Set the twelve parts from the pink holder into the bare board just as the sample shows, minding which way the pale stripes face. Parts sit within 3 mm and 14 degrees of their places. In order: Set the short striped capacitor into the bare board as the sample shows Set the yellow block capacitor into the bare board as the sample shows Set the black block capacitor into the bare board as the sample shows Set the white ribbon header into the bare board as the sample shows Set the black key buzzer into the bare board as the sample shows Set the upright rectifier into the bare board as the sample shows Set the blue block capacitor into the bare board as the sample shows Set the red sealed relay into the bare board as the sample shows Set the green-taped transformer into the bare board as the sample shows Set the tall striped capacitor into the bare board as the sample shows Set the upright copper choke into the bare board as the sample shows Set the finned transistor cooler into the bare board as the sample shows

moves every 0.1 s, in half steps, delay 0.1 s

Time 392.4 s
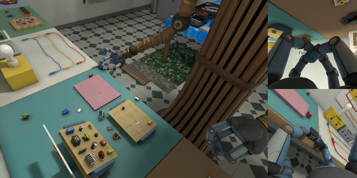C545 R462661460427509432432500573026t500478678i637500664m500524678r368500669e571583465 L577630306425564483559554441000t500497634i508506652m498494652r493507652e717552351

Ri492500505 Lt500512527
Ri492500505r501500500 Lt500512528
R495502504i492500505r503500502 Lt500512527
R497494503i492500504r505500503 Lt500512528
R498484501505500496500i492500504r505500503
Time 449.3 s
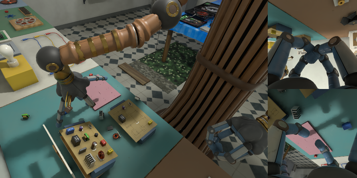C545 R456642365517596522421500562027t500477663i646500658m500524663r355500658e529549390 L577630306425564483559554441000t500497632i508506650m497494651r493507650e717552352

R497528488
hold
hold
hold
R493530494499498498500
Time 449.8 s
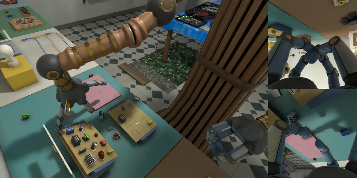C545 R455647363517596521421500562027t500477663i646500658m500524663r355500658e526548390 L578630306425564483559554441000t500496632i508506650m497494651r493507650e717552351

R496546491
R499544492
R497532493
R499526492
R497522493
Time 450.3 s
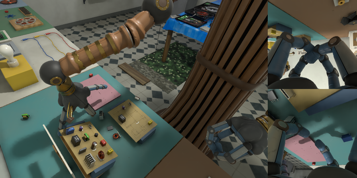C545 R456653362517596521421500561027t500477663i646500658m500524663r355500658e522547392 L577630306425564483559554441000t500496633i508505650m497494651r493507650e717552351

R490516502
R484512508
R483512511
R481510512
R481510512
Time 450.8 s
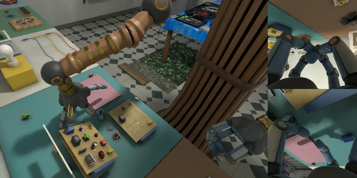C545 R455654365517596521421501561027t500477663i646500658m500524663r355500658e522547393 L577630306425564483559554441000t500496632i508506650m497494651r493507650e717552351

R483510511
R485510512 Lt500512529
R485510512e559532496 Lt500512530
R484512513
R484512513
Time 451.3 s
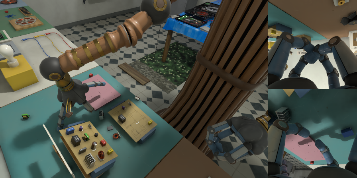C545 R452654369517596521421501561027t500477663i646500658m500524663r355500658e522548394 L577630306425564483559554441000t500497632i508506650m497494651r493507650e717552351

R485512512
R487510510
R485510510
R485510510
R490512506
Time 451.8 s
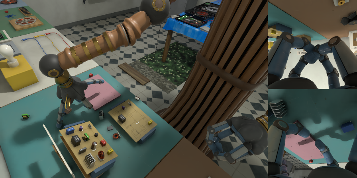C545 R450654374517596521421501561027t500477663i646500658m500524663r355500658e521549396 L577630306425564483559554441000t500496632i508506650m497494651r493507650e717552351

R491510499
R492504497
R492494497
R494480496
R494472496
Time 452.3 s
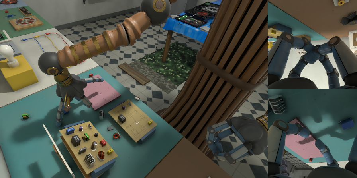C545 R449652375517596521421501561027t500477663i646500658m500524663r355500658e522550396 L577630306425564483559554441000t500496633i508505650m497494651r493507650e717552351

R495484498
hold
hold
R492510497
hold
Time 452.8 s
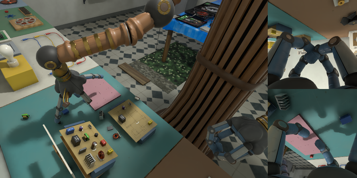C545 R450647375517596521421500561027t500477663i646500658m500524663r355500658e525551394 L578630306425564483559554441000t500497632i508506650m497494651r493507650e717552351

hold
R495488498
R495472498
R495482498
hold
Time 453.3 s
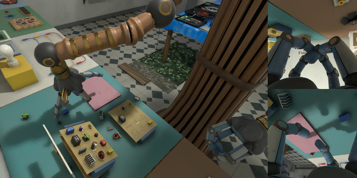C545 R450642375517596521421500561027t500477663i646500658m500524663r355500658e527551394 L577630306425564483559554441000t500497632i508506650m497494651r493507650e717552351

hold
hold
hold
hold
B503497505
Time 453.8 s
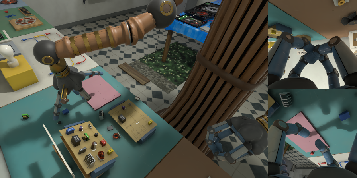C545 R450642375517596521421500561027t500477663i646500658m500524663r355500658e527551393 L577630306425564483559554441000t500496632i508506650m497494651r493507650e717552351

B512488518
Lr496491375 B522478533
B528472541
Lt500513530 B526473538
B518482525
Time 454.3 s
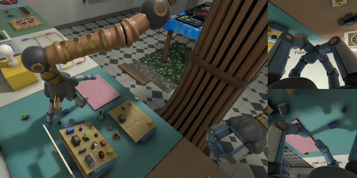C545 R443641362515596522415500553027t500477663i646500658m500524663r355500658e517551388 L576630304426564477564554446000t500495633i508505650m497494651r493507650e710552362

hold
R525488492501500504500 L528500494500500504500
R536478492 Lt500512530
hold
R507494495 Lt500512530
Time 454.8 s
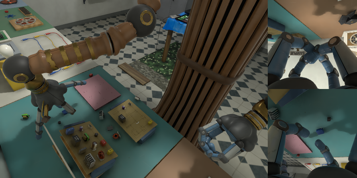C545 R437643356514596523413501550027t500477663i646500658m500524663r355500658e520555385 L573630304428564473567554449000t500496632i508505650m497494651r493507650e711547365

L483504500
hold
hold
hold
hold
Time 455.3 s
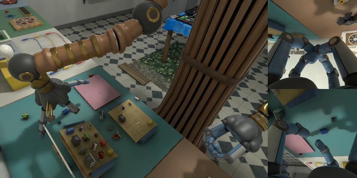C545 R438642356514596524413500550027t500477663i646500658m500524663r355500658e517553384 L574630304427563473566554449000t500496632i508505650m497494651r493507650e709550367

R491490514t500501500m500499499 L511502496
R471488531499504503500
R460494518495524510500m500499500
R455502496490544519500
R463510471486556520500
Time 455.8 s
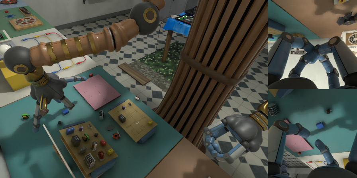C545 R433640360512597520418498557025t500478663i646500658m500523663r355500658e516554386 L575630304427563473566554449000t500496633i508505650m497493651r493507650e710549367

R475520458484560519500
R486538458485552517500 Lt500513530
R491554467486540514500
R492554475489528511500
R495544483493518505500
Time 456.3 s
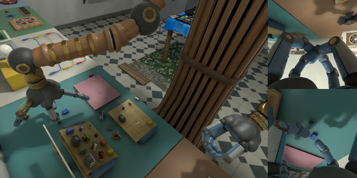C545 R426647352502600504455498589025t500478663i646500658m500523663r355500658e517553385 L574630304427563473566554449000t500495633i508505650m497493651r493507650e710549367

R496526489496508501500
Lt500513530
R500504496498500501500 Lt500512530
hold
hold
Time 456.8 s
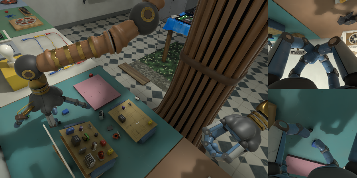C545 R425652350500600500463500593025t500478663i646500658m500523663r355500658e517554385 L574630304427563473566554449000t500496632i508505650m497493651r493507650e710549367

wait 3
R500504496
hold
hold
R499506496
hold
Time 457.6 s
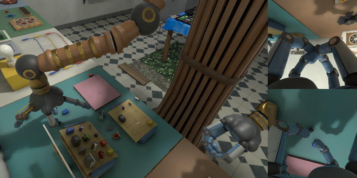C545 R426652350500600500463500593025t500478663i646500658m500522663r355500658e517554386 L574630304427563473566554449000t500496632i508505650m497493651r493507650e710549367

R500518496
R504542494503498501500
R505554496 Lt500513530
R503550497
R499534496
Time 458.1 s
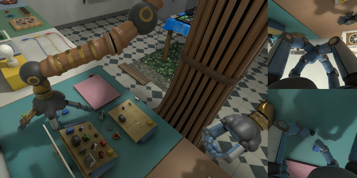C545 R427659350500600501462499593025t500478663i646500658m500523663r355500658e515554387 L574630304427563473566554449000t500495633i508505650m497493651r493507650e710549367

R498518494
hold
R499504496 Lt500513530
hold
Rt500505500m500495500
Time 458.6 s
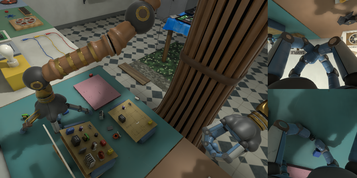C545 R427663349499600501462499593025t500478663i646500658m500523663r355500658e513554388 L574630304427563473566554449000t500496632i508505650m497493651r493507650e710549367

Lt500512530
Rt500505500m500495500
Rt500505500m500495499
Rt500505500m500495500
Rt500505500m500495500
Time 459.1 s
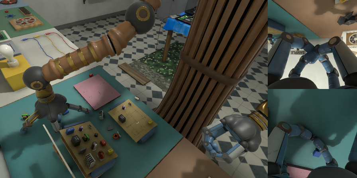C545 R427663350499600501462499593013t500485663i646500658m500517663r355500658e513554388 L574630304427563473566554449000t500496632i508505650m497493651r493507650e710549367

Rt500500499m500499499
Rt500502498i497500502m500496496r503500503
Rt500504496i493500506m500493494r506500505
Rt500504497i492500506m500494495r508500506
Rt500503498i492500506m500496498r508500506
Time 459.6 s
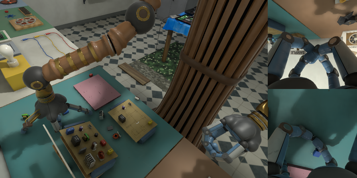C545 R427663350499600501462499593008t500487662i642500660m500514662r357500660e513554388 L574630304427563473566554449000t500496632i508505650m497493651r493507650e710549367

Ri492500506r508500506
Rt500504498i492500505m500495497r507500505 Lt500513530
Ri492500505r508500505
Rt500502498i492500505m500496497r507500505
R499492496t500503498m500495497r507500504e525508497
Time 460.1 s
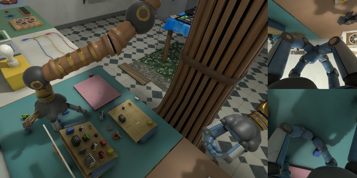C545 R427663350499600500462499593007t500488662i632500668m500514662r367500667e513554388 L574630304427563473566554449000t500495633i508505650m497493651r493507650e710549367

R499464496t500504497i493500504m500493496r508500505e538510492
R500450496i493500504m500493495r508500505e542510492
R500452496i493500504m500492495r507500504
R499468496t500505497i493500503r507500503 Lt500512530
R499488496
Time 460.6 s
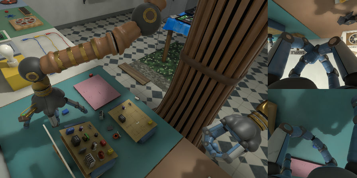C545 R427653350499600500462499593007t500487662i622500674m500514662r378500674e519554385 L574630304427563473566554449000t500496632i508505650m497493651r493507650e710549367

Ri497500502r503500502
hold
hold
B497504495
B490514481
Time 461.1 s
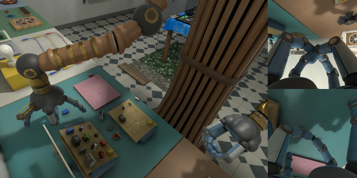C545 R427651350499600501462499593007t500488663i617500677m500514663r383500677e519554385 L574630304427563473566554449000t500496632i508505650m497493651r492507650e710549367

B482526465
B478533457
B479530462
B488518477
R476522499 Lt500513530
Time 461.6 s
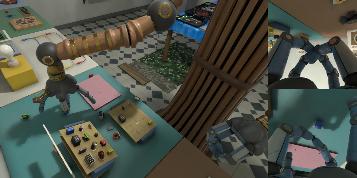C545 R437648367498600501473499596007t500488663i617500677m500514663r383500677e527553391 L578630304424563482559555441000t500496632i508505650m497493651r492507650e716551351

hold
R482522503
hold
R508502493
hold
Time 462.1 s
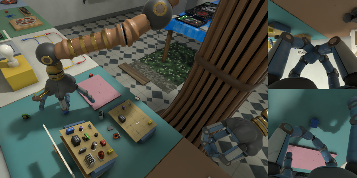C545 R433651369500600500475500597007t500488663i617500677m500514663r383500677e526552392 L572630305425564483559554440000t500495633i508505650m497493651r493507650e714552350

hold
hold
Lt500512530
R491512499499500498500
R497506514500498500500
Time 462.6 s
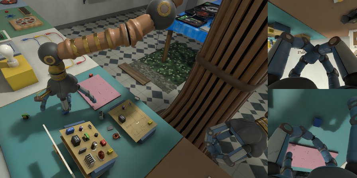C545 R435650368499600501475499597007t500488663i617500677m500514663r383500677e526552392 L575630304424563483559555440000t500496632i508505650m497493651r492507650e715552349

R508504542500494500500 L500502500
R519506570498490501500
R524508594497486503500
R525508608497484503500
R525508613498482501500
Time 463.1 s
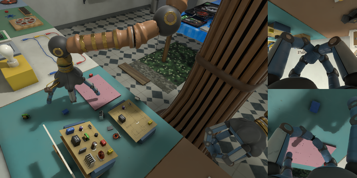C545 R439650383497600499467500595007t500488663i617500677m500514663r383500677e536561398 L575630304424563483559555440000t500496632i508505650m497493651r492507650e715552350

R525508615498482501500
R526508616496482501500e576560590
R526510616498484501500
R526512616498484501500 Lt500513530
R523516603498486501500
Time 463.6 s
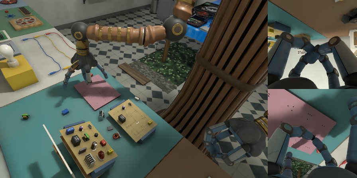C545 R448650415495600496452501588007t500488663i617500677m500514663r383500677e550574417 L575630304424563483559554440000t500496632i508505650m497493651r492507650e715552349

R515518578498490501500
R508518559498492501500
R505520556500492500500
R499518552501492502500e538522635
R495516547499494503500e535518656
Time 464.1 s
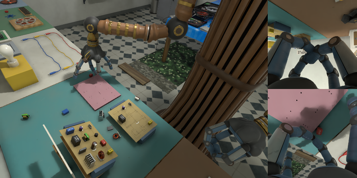C545 R453653436492600494442500581007t500488663i617500677m500514663r383500677e558581435 L575630304424563483559554440000t500496632i508505649m497493651r492507650e715552349

R494516539498496501500e531512651
R490516536498496501500e524506645 Lt500512530
R489514537499494503500e521500648
R489514565501500502500e519488692
R495518547500492500500e518484678
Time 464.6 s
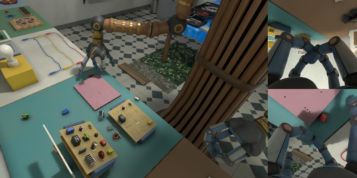C545 R456655447491599493438499578007t500488663i617500677m500514663r383500677e562583454 L575630304424563483559554440000t500496632i508505649m497493651r492507650e715552349

R499524548498486501500
R501532540496492501500
R495532530498498501500 L499504496
R489522511
hold
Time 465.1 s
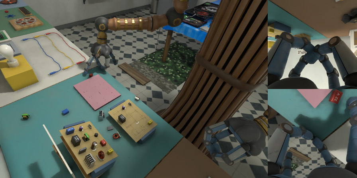C545 R460662459491599492433500574007t500488663i617500677m500514663r383500677e563581476 L575630305424563483559554440000t500496632i508505650m497493651r492507650e715552349

R487506505501500502500
hold
Lt500513530
R487504501e520490546
Re520490546 Lt500513530
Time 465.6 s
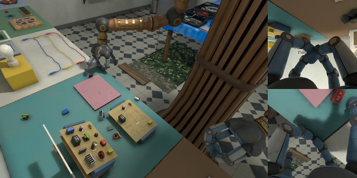C545 R460663459490599492433500574007t500488663i617500677m501514662r383500677e564581477 L575630304424563483559554440000t500496632i508505650m497493651r492507650e715552349

hold
hold
hold
Rt500502498m500496497
Rt500499500m500499500
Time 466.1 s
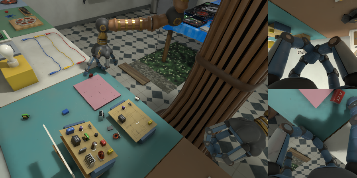C545 R460663459491599492433500574007t500488663i617500677m501514662r383500677e564581477 L575630304424563483559554440000t500496632i508505649m497493650r492507650e714552349

Rm500501500 Lt500512530
Rt500498500m500502500 Lt500512531
Rt500498500m500503500 Lt500512530
Rt500497500m500503500 Lt500512531
Rt500491501i512500493m499509501r488500493 Lt500512530
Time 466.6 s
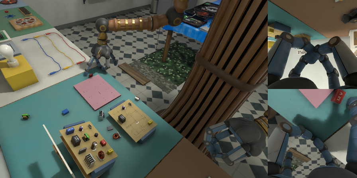C545 R460663459491599492433500574012t500485662i617500677m501516662r383500677e564581477 L575630304424563483559554440000t500496632i508505649m497493650r492507650e715552349

R484500504i520500488m499507501r480500488 Lt500512531
Rt500495500i520500487r478500486
Ri516500489r484500489 Lt500512530
R488500503497500503500i511500492r490500492
R491498506491500510500i507500494
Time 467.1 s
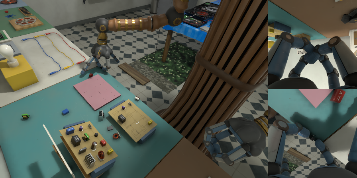C545 R460663459490599491433500574027t500477663i641500662m500523663r358500661e564581477 L575630304424563483559554440000t500496632i508505649m497493651r492507650e715552349

R496496506484500519500r498500498
R500494506477500524500i503500497r495500496 Lt500513530
R505494507472500528500
R509494507471498531500r497500497 Lt500513530
R513496510471498531500
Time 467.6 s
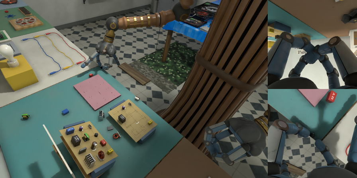C545 R461661459471592474433500574027t500477663i643500660m500524663r354500658e575577490 L575630305424563483559554440000t500495633i508505649m497493650r492507650e715552349

R513496510471500531500i504500496e591456578
R512498508472500528500
R510498509475500525500
R507498508480500521500
R505500507487500516500 Lt500512530
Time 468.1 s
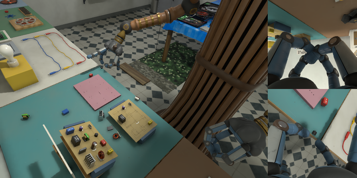C545 R464658461449573454433500574027t500477663i643500660m500524663r354500657e590571503 L575630304424563483559554440000t500496631i508505649m497493650r492507650e714552349

R502502506491500510500 Lt500512531
Lt500512530
Lt500512531
Lt500512530
Lt500512531
hold
Lt500512530
R496500500
